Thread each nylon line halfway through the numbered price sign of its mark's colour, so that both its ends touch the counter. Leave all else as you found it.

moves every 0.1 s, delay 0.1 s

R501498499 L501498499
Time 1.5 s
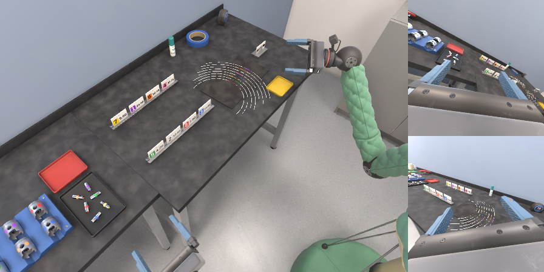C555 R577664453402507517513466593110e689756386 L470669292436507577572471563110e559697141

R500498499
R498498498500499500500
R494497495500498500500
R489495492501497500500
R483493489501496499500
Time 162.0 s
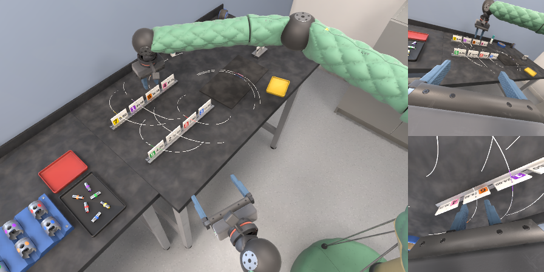C555 R448692442486598514424498435038e584629444 L507671324455521587588492547110e543684153

R509499488509490508500e513500509
R507507491506492506500
R504512495503496503500
R503515498501498501500
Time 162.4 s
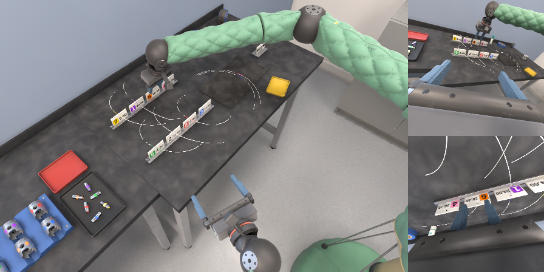C555 R451694438473594523434499425038e591629448 L507671324455521587588492547110e542684153

R501510498
R501504499
hold
hold
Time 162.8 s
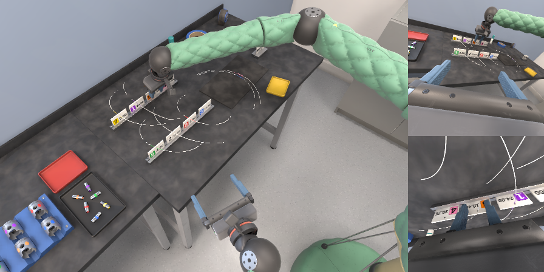C555 R451698438473594523434499425038e591630448 L507671324455521587588492547110e542684153

hold
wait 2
R501498499501500500462
hold
R501498498
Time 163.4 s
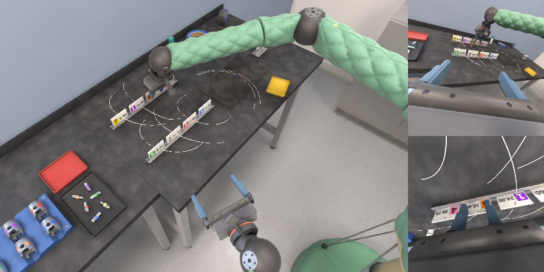C555 R451698438473593523434500425028e591630448 L507671324455521587588492547110e542684153

hold
hold
hold
R503498498500499501500
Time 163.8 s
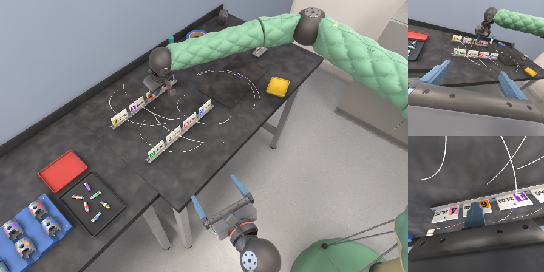C555 R451698438473593523434500425000e591630448 L507671324455521587588492547110e542684153

R506497496500496501500
R512497494501492501500
R518496491502486502500
R523497491502483503500
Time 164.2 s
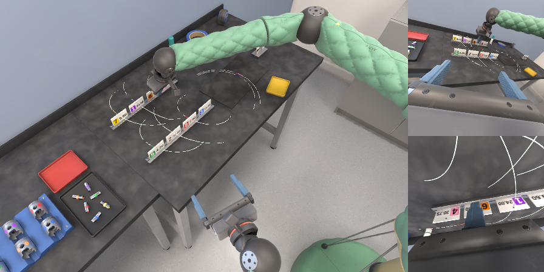C555 R455698436469593521443500418000e596631452 L507671324455521587588492547110e542684153

R527498491501481503500e526503515
R528499493501480503500e528502515
R529499495501479504500e530503515
R529500498501480504500e531505514
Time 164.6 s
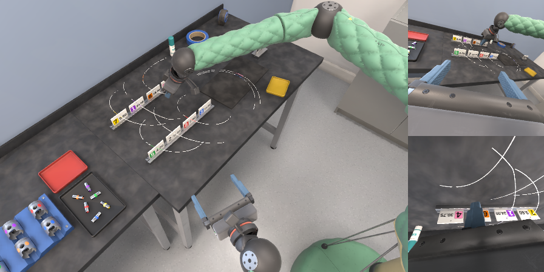C555 R466698433459590513468499405000e611631459 L507671324455521587588492547110e542684153

R530502502501480504500
R530503504501480504500
R530503507500480504500
R529504510499480503500
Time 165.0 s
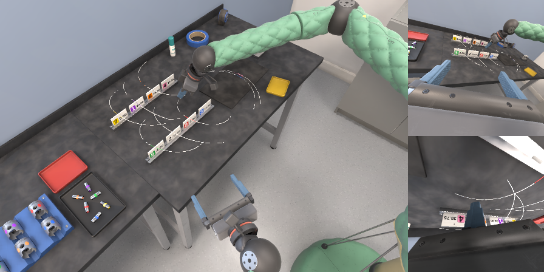C555 R479699435452588501496500400000e627633466 L507671324455521587588492547110e542684153

R528506513499480503500
R527506515499480504500
R525506516499481504500
R521505515500484503500
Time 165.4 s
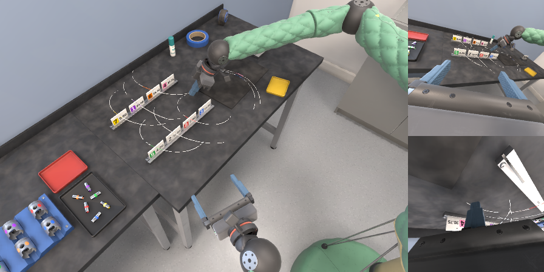C555 R489703442449585486524499403000e641635469 L507671324455521587588492547110e542684153

R515504511500488502500
R509502506500493501500
hold
R501497499500499500540
